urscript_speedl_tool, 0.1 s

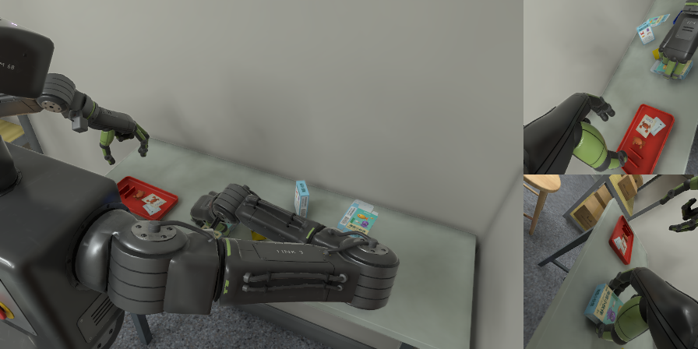R -106 753 677, 19 94 29, -83 -1 56, 51, tips 15 13 124, 24 80 125, 6 80 125, -10 40 60, -21 39 54. L -326 619 796, 0 100 1, -86 0 -51, 60, tips 15 -9 124, 24 -84 125, 6 -84 125, -10 -40 67, -21 -39 60. Base. Camera 773, 1 65 76, 100 -1 0

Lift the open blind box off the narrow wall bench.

speedl(in_tool([-0.019, 0.007, -0.042, -0.02, -0.04, -0.04]), a=5) # right
rq_move(157) # right
set_thumb([0.000, 0.000, 0.000]) # right
set_index([0.000, 0.000, 0.000]) # right
set_middle([0.000, 0.000, 0.000]) # right
set_ring([0.000, 0.000, 0.000]) # right
set_little([-0.002, 0.006, -0.011]) # right
speedl(in_tool([0.012, -0.016, -0.010, 0.00, 0.01, 0.04]), a=5) # left
rq_move(120) # left
set_thumb([0.000, -0.026, 0.000]) # left
set_index([0.000, 0.025, 0.000]) # left
set_middle([0.000, 0.026, 0.000]) # left
set_ring([0.000, 0.000, 0.000]) # left
set_little([0.000, 0.000, 0.000]) # left
set_base([0.000, 0.000, 0.00])
